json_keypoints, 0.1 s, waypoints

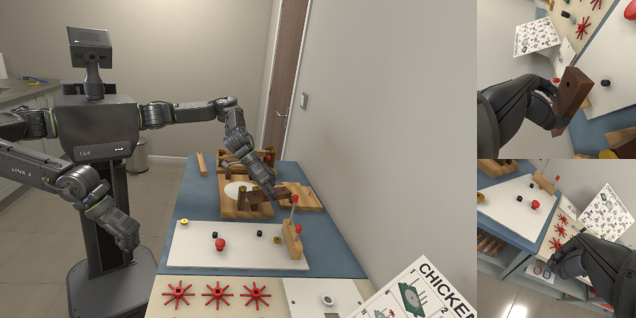R 598 -23 963, 0 0 -100, 65 76 0, 0, tips 12 36 103, 20 42 105, 5 43 105, -9 35 51, -18 34 46. L 607 423 1017, 11 56 -82, -98 20 0, 38, tips 13 -14 104, 20 -65 105, 5 -65 105, -9 -36 47, -18 -35 43. Base. Camera 1171 -116 1469, -74 53 -41, 54 83 10
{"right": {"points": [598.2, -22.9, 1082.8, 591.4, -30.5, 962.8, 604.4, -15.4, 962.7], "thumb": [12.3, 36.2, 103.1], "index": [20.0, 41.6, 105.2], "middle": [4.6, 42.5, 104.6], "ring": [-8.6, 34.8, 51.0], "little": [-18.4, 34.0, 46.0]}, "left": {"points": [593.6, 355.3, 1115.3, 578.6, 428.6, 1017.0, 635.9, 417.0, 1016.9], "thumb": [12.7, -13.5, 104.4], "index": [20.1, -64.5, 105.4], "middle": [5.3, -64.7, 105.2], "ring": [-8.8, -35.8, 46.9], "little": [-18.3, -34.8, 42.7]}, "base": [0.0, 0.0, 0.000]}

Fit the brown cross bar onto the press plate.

{"right": {"points": [598.5, -23.2, 1082.3, 591.6, -30.8, 962.4, 604.7, -15.7, 962.3], "thumb": [13.1, 37.9, 101.9], "index": [20.0, 40.3, 104.7], "middle": [4.1, 41.9, 104.6], "ring": [-8.7, 34.8, 51.1], "little": [-18.2, 33.9, 45.9]}, "left": {"points": [539.4, 474.4, 1123.7, 541.4, 547.0, 1025.8, 582.7, 532.4, 1025.5], "thumb": [14.7, -38.3, 98.2], "index": [18.8, -52.5, 102.8], "middle": [5.2, -53.1, 101.8], "ring": [-8.9, -36.0, 46.6], "little": [-17.8, -34.0, 43.5]}, "base": [-0.1, 0.5, -0.001]}
